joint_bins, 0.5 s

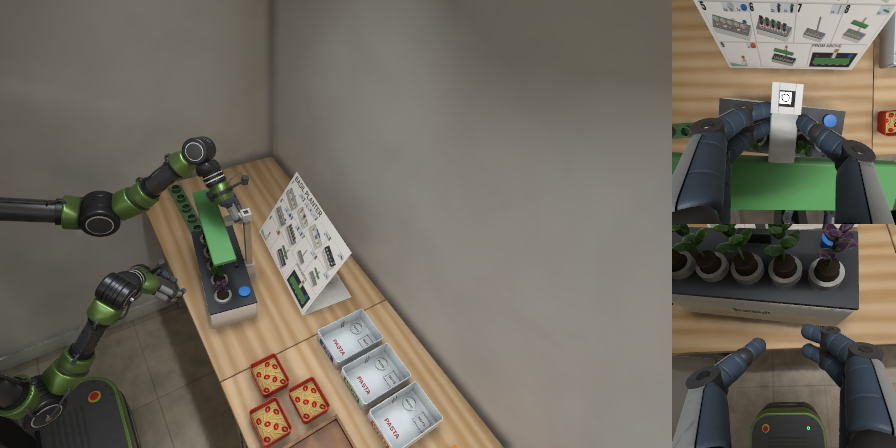R joints -16 6 130 30 -88 102, 553 -47 141, 65 3 -76, 4 -100 -1, 37, tips 0 -28 146, 12 26 147, -12 26 147. L joints -13 66 63 38 -102 104, 782 -5 311, 34 -3 -94, -15 -99 -3, 22, tips 0 20 145, 12 -19 145, -12 -19 145. Torso joints 578. Base. Camera 474 -880 1221, 44 55 -71, 84 -53 11

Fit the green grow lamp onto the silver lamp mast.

128 128 127 128 128 128 74 128 128 128 128 128 128 128 128 128 128 125 128 128 130 126 15 128 128 128 128 128 128 128 128 128 128 128 128 128
